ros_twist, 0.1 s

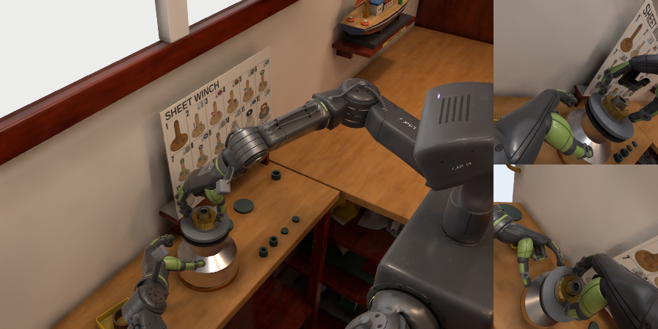R 539 28 179, 0 -2 -100, 95 32 -1, 61, tips 15 9 124, 23 85 125, 7 85 125, -10 41 64, -22 39 57. L 545 94 107, -11 -90 -42, -99 12 2, 88, tips 15 4 124, 24 -98 125, 6 -99 125, -10 -40 66, -22 -39 59. Base. Camera -53 669 979, 47 -64 -61, -81 -59 0

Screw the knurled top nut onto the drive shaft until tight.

right_twist: {linear: {x: -0.002, y: -0.006, z: -0.003}, angular: {x: 0.00, y: 0.01, z: 1.56}}
right_gripper: {position: 0.060}
right_thumb: {thumb_x: 0.000, thumb_y: 0.000, thumb_z: 0.000}
right_index: {index_x: 0.000, index_y: 0.000, index_z: 0.000}
right_middle: {middle_x: 0.000, middle_y: 0.000, middle_z: 0.000}
right_ring: {ring_x: 0.000, ring_y: 0.000, ring_z: 0.000}
right_little: {little_x: 0.007, little_y: -0.001, little_z: 0.015}
left_twist: {linear: {x: 0.000, y: 0.000, z: 0.000}, angular: {x: 0.00, y: 0.00, z: 0.00}}
left_gripper: {position: 0.088}
left_thumb: {thumb_x: 0.000, thumb_y: 0.000, thumb_z: 0.000}
left_index: {index_x: 0.000, index_y: 0.000, index_z: 0.000}
left_middle: {middle_x: 0.000, middle_y: 0.000, middle_z: 0.000}
left_ring: {ring_x: 0.000, ring_y: 0.000, ring_z: 0.000}
left_little: {little_x: 0.000, little_y: 0.000, little_z: 0.000}
cmd_vel: {linear: {x: 0.000, y: 0.000}, angular: {z: 0.00}}
